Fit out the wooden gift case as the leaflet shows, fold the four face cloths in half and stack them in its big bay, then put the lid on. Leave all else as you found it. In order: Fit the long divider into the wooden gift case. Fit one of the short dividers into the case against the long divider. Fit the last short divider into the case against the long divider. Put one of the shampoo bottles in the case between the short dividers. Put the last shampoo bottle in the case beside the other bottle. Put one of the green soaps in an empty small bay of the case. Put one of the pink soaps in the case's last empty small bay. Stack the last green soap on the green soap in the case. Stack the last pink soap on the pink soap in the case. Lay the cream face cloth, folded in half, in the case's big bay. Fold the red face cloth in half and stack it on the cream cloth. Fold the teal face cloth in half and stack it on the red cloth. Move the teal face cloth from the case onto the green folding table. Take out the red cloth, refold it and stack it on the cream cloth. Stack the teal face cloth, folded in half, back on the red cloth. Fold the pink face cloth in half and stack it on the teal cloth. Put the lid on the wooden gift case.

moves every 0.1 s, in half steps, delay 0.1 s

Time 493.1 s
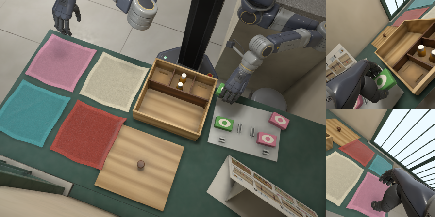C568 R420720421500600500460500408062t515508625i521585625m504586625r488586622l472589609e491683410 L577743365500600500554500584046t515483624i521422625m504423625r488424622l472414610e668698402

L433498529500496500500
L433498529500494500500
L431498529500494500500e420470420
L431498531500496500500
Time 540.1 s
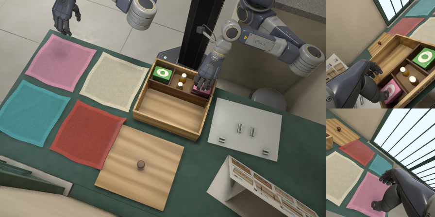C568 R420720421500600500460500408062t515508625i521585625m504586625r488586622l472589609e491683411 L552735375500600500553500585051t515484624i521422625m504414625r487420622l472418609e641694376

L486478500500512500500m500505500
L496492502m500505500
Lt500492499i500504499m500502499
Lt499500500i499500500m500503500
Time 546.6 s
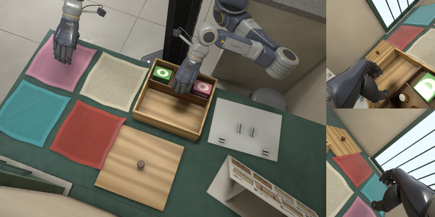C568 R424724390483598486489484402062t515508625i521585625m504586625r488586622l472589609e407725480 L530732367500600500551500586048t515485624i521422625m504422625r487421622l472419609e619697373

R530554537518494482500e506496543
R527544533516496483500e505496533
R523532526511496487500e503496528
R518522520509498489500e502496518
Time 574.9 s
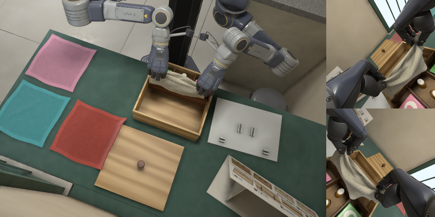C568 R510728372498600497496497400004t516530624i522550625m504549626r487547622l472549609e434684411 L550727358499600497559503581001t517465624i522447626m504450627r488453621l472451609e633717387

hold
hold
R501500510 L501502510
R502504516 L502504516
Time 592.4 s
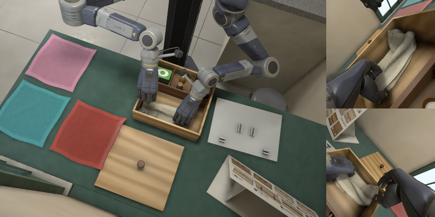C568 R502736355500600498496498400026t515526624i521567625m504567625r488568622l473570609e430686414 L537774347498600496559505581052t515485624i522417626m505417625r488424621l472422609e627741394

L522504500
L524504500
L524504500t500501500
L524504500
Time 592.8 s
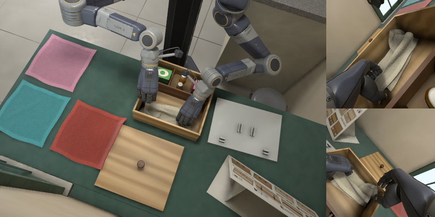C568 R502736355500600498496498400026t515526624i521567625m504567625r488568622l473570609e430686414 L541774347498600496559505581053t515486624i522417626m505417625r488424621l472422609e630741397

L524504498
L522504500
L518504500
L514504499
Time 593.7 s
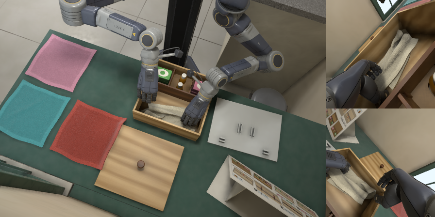C568 R502736355500600498496498400026t515526624i521567625m504567625r488568622l473570609e430686414 L545774347498600496559505580053t515486624i522417626m505418625r488424621l472422609e633740401

R506522503498498502500t500496500i500504500m500504500r500504500l500503500 Li499502500
R508532503498494504500t500495500i500505500m500505500r500505500l500504500
R510540503496494504500m500503500
R512544503496494502500t500495500i500505500m500505500r500505500l500505500e503516494
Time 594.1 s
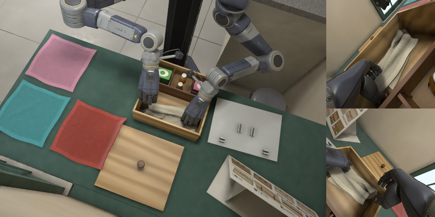C568 R503742355498600496499496400034t515522624i521571625m504572625r488572622l473573609e431690413 L545774347498600496559505580053t515486624i522417626m505418625r488424621l472422609e633740401

R510548503496494502500m500503500r500503500
R508548503t500496500i500504500m500503500r500503500l500504500
R506548503498498500500t500498500i500502500
R504546500m500501500
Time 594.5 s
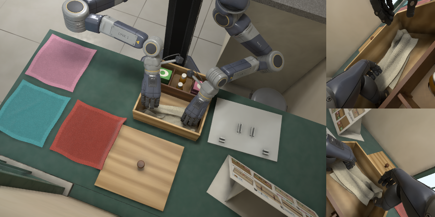C568 R505752355498600494502494400042t515518624i521576625m504575625r487576622l473578610e431695411 L545774347498600496559505580053t515486624i521417626m505418625r488424621l472422609e633741401

R502546498e505520494
R500544498
R500540500
R502536500
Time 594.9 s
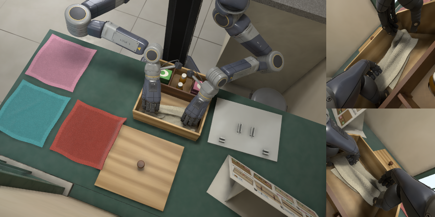C568 R505762355498600494503494400044t515517624i521576625m504576625r487576622l473579610e432700410 L545774347498600496559505580053t515486624i521417626m505418625r488424621l472422609e633741400

R500534498
R500526500
R502520502
R502510502
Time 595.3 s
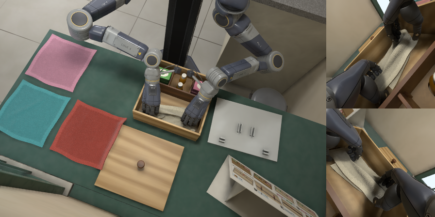C568 R505769354498600494502494400044t515517624i521576625m504576625r487576622l473579610e433704410 L545774347498600496559505580053t515486624i521418626m505418625r488424621l472422609e633741400

hold
hold
R500504504502498500500 L504506500
R501510506 Lt500502501i500501500m499501501r500497500l500497500
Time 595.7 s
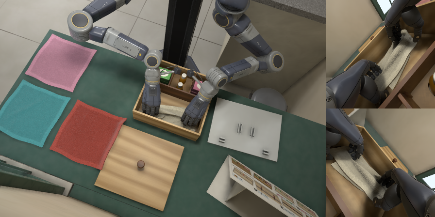C568 R506770355498600494503494400044t515517624i521576625m504576625r487576622l473579610e432705410 L545774347498600496559505580053t515486624i521418626m505418625r488424621l472422609e633741400

R503512508502500500500 Lt500503501i499500500m499500501r500494500l501495500
R503508508502500500500 Lt500503500m499499500r500493500l500493500
R501504506 Lm499499500
hold
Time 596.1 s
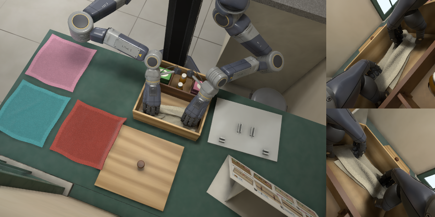C568 R506772356498600495503495400044t515517624i521576625m504576625r487576622l473579610e433706410 L545774347498600496559505580057t515489624i521417625m504417625r488418621l472415609e633741401

hold
R500502500 L504504500
Lm499499501
R502502502
R502502502t500505500i500495500m500495500r500495500l500497500 Lt500494500i500505500m500504501r500505500l500504500
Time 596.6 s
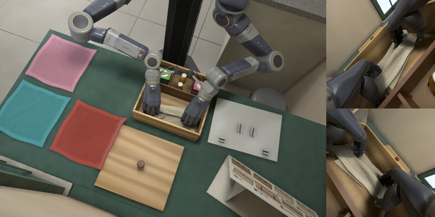C568 R506772356498600495503495400044t515517624i521576625m504576625r487576622l473579610e433706410 L545774347498600496559505581057t515489624i521417625m504417625r488417621l472414609e633741401

Lm500505500
Rt500505500i500495500r500495500l500497500 Lr500505500l500504500
Rt500504500i500495500m500495500r500495500l500496500 Lt500496500i500505500m499505500r500505500l500504500
R500500502t500504500i500495500r500495500 L506504503t500496500r500505500l500504500
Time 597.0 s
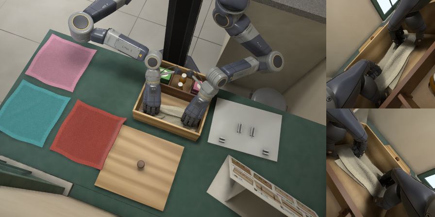C568 R506773356498600495503495400034t515522624i521571626m504572625r487571622l473576610e433706409 L545774347498600496559505581050t515484624i521419626m505419625r488422621l472419609e632741400

Rt500504500i500494500m500496500r500495500l500496500 Li500505500m499505500r500505500l500504500
R500502502t500504500i500494500m500495500r500494500l500496500 Lt500496500i500505500m500506500r500505500l500504500
Rt500504500i500494500r500494500l500496500 L504506502t500496500i500505500r500505500l500504500
R500502502t500505500i500494500m500495500r500494500l500495500 Li500505500m500501500r500505500l500504500
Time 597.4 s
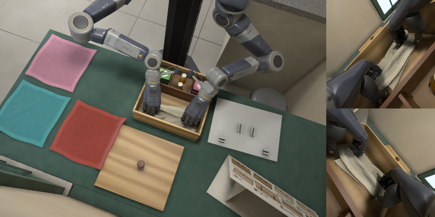C568 R506773356498600495503495400024t515527624i521565626m504566625r487565622l473570610e433706409 L545774347498600495559505581044t515480624i521420626m505420626r488428621l472424609e633741400

R500502502t500505500i500493500m500495500r500494500l500495500 Lt500496500i499506499r500505500l500504500
R500502502t500504500i500493499m500495500r500494500l500494500 Lt500496500r500505500l500505500
R500502502t500505500i500492499m500495500r500494500l500494500 Li500501500r500505500l500505500
Rt500505500i500492499m500494500r500494500l500494500 L504508502t500496500r500505500l500505500
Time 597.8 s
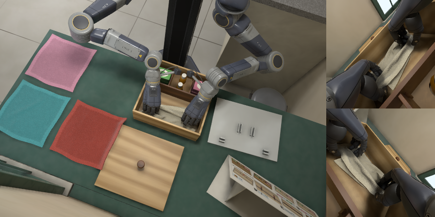C568 R506773356498600495503495400013t515532625i521559626m504562626r487557622l472564610e433707409 L545774347498600495559505581039t515476624i521423625m505420625r488434622l472430609e633741400

Rt500505500m500494500r500494500l500494500 Lt500496500r500505500l500505500
R500504504t500505500i500493499m500494500r500494500l500494500 L504506502t500496500r500505500l500506500
Rt500506499i500492498m500493499r500494499l500494500 Lt500496500m499500500r500505500l500506500
Rt500507499m500493499l500494500 Lt500496500r500506500l500506500
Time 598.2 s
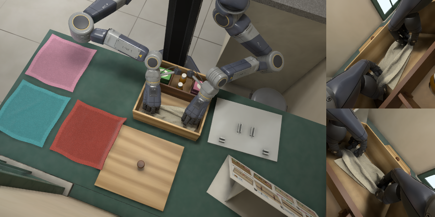C568 R506773356498600495503495400005t515536625i522555626m504557627r487550622l472556610e433707409 L545774347498600495559505581035t515471624i521422626m505420625r487440622l472436610e633741401

R500502504i499497499m500498498l500494499 Lt500496500r500506500l500506500
Rt501517494i498490496m500494497 Lt500496500r500506500l500506500
Rt503531487i497482493m501490495l501497500 Lt500496500r500506499l500506500
Rt505539479i497475489m501487494 Lt500496500r500507499l500506500
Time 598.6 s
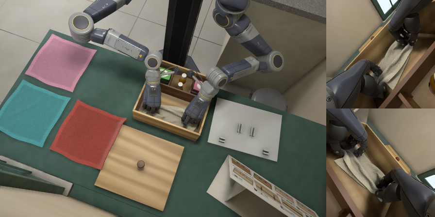C568 R506773356498600495504495400001t515538625i521554626m504555626r487547621l472550609e433707409 L545774347498600495559505581031t515467625i521422626m505420625r487446622l472444610e633741401

Lt500496500r500506499l500506500
Lt499496500
Rt505538479 Lt499496500
Rt505539479m501488495 Lt500496500
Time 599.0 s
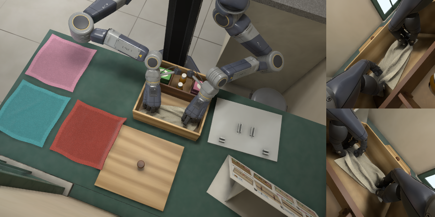C568 R506773356498600495503495400000t515539625i522553626m504553625r487547621l473549610e433707410 L545774347498600495559505581026t515462625i521422626m505420625r487452622l472450610e633741401

Ri497476489 Lt500495500
R500504502 Lt500494500
Ri497475488 Lt500494500
R500502502
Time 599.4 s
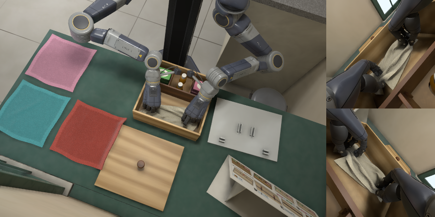C568 R506773356498600495503495400000t515539625i521552626m504552626r487547621l473549610e433707410 L545774347498600495559505581022t515458625i521422626m505420625r487452622l472451610e633741401

L502504502t501493497i500505499m499502500r500483501l498488501
R500504502 L502506502t503477490i499515498m499508499r500477500l500476500
Lt504466482i499522496m500512498
Lt504470482i499522495m500512498
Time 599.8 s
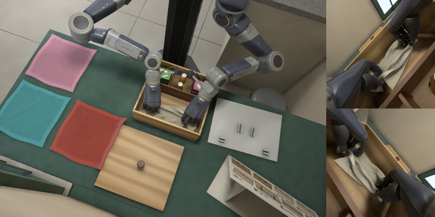C568 R506773356498600495503495400000t515539625i521552626m504552626r487547621l473549610e433707409 L545774347498600495559505581007t516445621i521424625m504422625r487435622l471435610e632741400

Lt504476485
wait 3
R500502502
hold
hold
R498492502 L504496502
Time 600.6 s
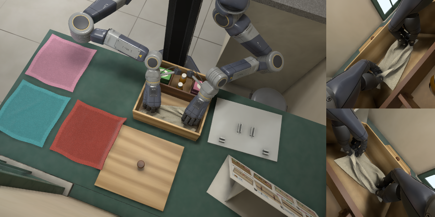C568 R506773356498600495503495400000t515539625i521552626m504552626r487547621l473549610e433707409 L545774347498600495559505581004t516443621i521425625m504423625r487429622l472427610e632741401

R498482502 L504486502
R498474500500504498500 L502474502502500498500
R496466500 L502466500502500498500
R496460502502504500500e498474502 L500460500i500521495e499488486
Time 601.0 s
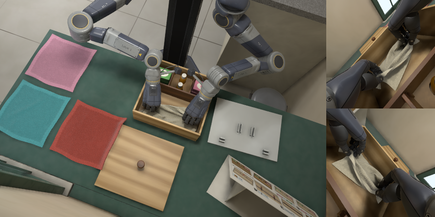C568 R506768355499600495502495400000t515539625i521552626m504552626r487547621l473549610e432705410 L546769347499600497559503581004t516443621i521425625m504424625r487429622l472427610e633738398

R496458502502504500500e500470500 L500456500502500498500e496470476
R496454500e498472502 L500454502e501464474
R496452502502504498500e496474504 L500450502e499466474
R496448504 L500448502502500498500e497468474
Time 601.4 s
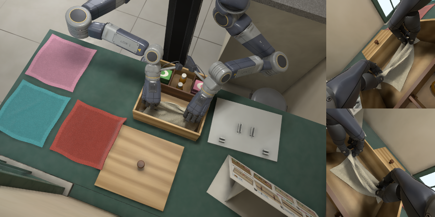C568 R506759355499600497499497400000t515539625i521552626m504552626r487547621l473549610e432698410 L546759346499600498559502581003t517443621i522425625m504424625r487429622l472427610e633732393

R496446504502502500500 L500446502e497466474
R496448504 L500446502e498464478
R495448506502502498500 L502446504502500498500
R497448508 L501448506
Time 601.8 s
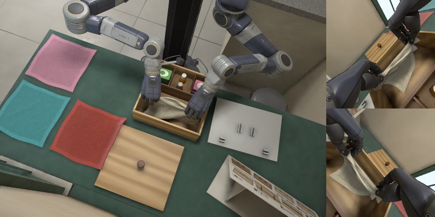C568 R505747356500600498498498400000t515539625i521552626m504552626r487547621l473549610e431692411 L546748347500600499559500580003t517443621i522425625m504425625r487429622l472427610e632724388

R497448510502500500500 L501448506502498498500
R499448512t505540479 L503448508502498500500
R500450516502500500500e501472506 L505448513502500500500
R502452518e501474506 L506450517
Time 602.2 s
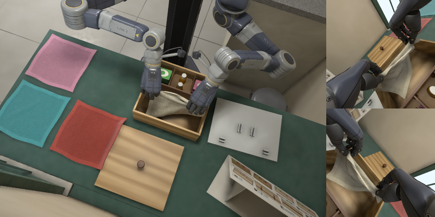C568 R505736358500600499498499400000t515539625i521552626m504552626r487547621l473549610e431687413 L546737349500600501559499580003t517443621i522425625m504425625r487429622l472427610e631718385

R504452520e501476506 L508452519
R504454522t505540478m501488494e503474506 L508454521
R506456525 L508454521
R506458525 L508456521
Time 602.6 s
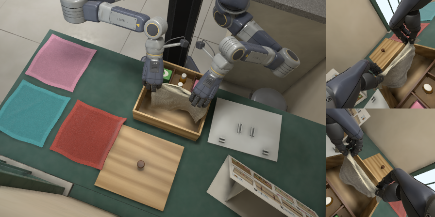C568 R507726362500600500498500400000t516539625i521552626m507552626r487547621l473549610e432681414 L547726353500600501559499580003t517443621i522425625m504425625r487429622l472427610e631712384

R504460522 L508460521
R504466519e504498496 L506464517e502470498
R502470516e505512490 L507468515
R503476514e505510492 L507476513
